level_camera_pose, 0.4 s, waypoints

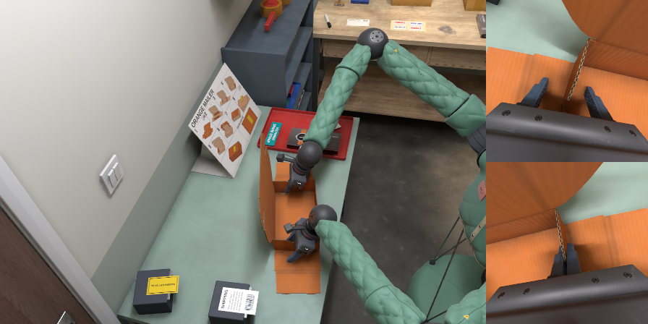R 50 1290 1075, -38 92 3, 7 -1 100, 3. L 40 1302 811, -50 87 3, 6 0 100, 70. Base. Camera 1320, -7 72 69, 100 10 0
R513822519462592503507499600003 L510825453450587503506500600070 B500500500

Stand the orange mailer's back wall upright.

R512825518463593502505500600000 L510826454449586502505500600011
